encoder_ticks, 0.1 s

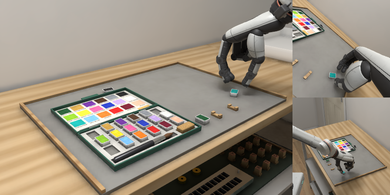R joints 5 -8 125 28 45 -78, 532 63 56, 1 1 -100, 82 57 2, 30, tips 21 41 177, 34 92 178, 9 92 178, -14 57 94, -30 55 84. Torso joints 324. Base. Camera -175 458 339, 90 -17 -41, -19 -98 -1
2109,1960,3474,2368,2562,1157,30,21,41,177,34,92,178,9,92,178,-14,57,94,-30,55,84,324,0,0,2048

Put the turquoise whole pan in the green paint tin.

2109,1962,3479,2375,2554,1151,31,21,40,177,34,92,178,9,92,178,-14,58,93,-30,55,84,324,0,0,2048
